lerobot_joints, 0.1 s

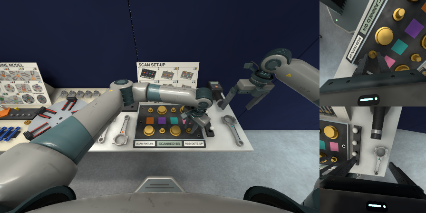R joints 63 67 -52 116 -94 106 -135, 505 -418 154, 0 0 -100, 0 -100 0, 128. L joints 74 -6 -91 97 74 -93 53, 436 -178 31, 0 0 -100, 77 64 0, 34. Torso joints 702. Base. Head 0 50. Camera 133 -3 603, 64 0 -77, 0 -100 0
{"right_j1.pos": 62.6, "right_j2.pos": 66.9, "right_j3.pos": -52.1, "right_j4.pos": 116.3, "right_j5.pos": -94.1, "right_j6.pos": 105.6, "right_j7.pos": -134.7, "right_grip.pos": 100, "left_j1.pos": 74.3, "left_j2.pos": -6.3, "left_j3.pos": -90.6, "left_j4.pos": 96.9, "left_j5.pos": 74.5, "left_j6.pos": -92.8, "left_j7.pos": 52.7, "left_grip.pos": 26, "t1.pos": 702.0, "forward.pos": 0.0, "left.pos": 0.0, "turn_left.pos": 0.0, "pan.pos": 0.1, "tilt.pos": 49.9}

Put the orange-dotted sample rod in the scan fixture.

{"right_j1.pos": 62.7, "right_j2.pos": 66.9, "right_j3.pos": -52.1, "right_j4.pos": 116.3, "right_j5.pos": -94.2, "right_j6.pos": 105.6, "right_j7.pos": -134.6, "right_grip.pos": 100, "left_j1.pos": 76.2, "left_j2.pos": -2.3, "left_j3.pos": -88.4, "left_j4.pos": 100.6, "left_j5.pos": 76.6, "left_j6.pos": -94.4, "left_j7.pos": 52.1, "left_grip.pos": 26, "t1.pos": 702.0, "forward.pos": 0.1, "left.pos": 0.1, "turn_left.pos": 0.0, "pan.pos": -0.1, "tilt.pos": 49.9}
